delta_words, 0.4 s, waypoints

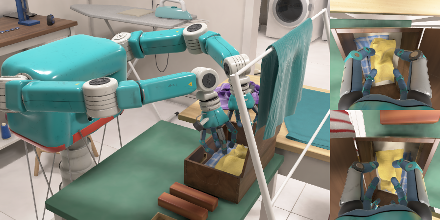R 160 611 998, 26 95 -17, -17 22 96, 43, tips 0 -28 123, 30 0 123, 0 29 123, -29 0 123. L 254 623 1136, 16 98 -9, 97 -14 21, 59, tips 0 36 123, 37 0 123, 0 -37 123, -37 0 123. Base. Camera 737, -1 44 90, 100 1 0

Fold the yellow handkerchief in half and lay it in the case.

R right 19 down 11 near 7 tipnear 2 tipright 4 close 15t500508500i494500500m500492500r508500500 L right 11 down 2 near 6 tipright 3 close 15t500492500i492500500m500508500r508500500 B500500500
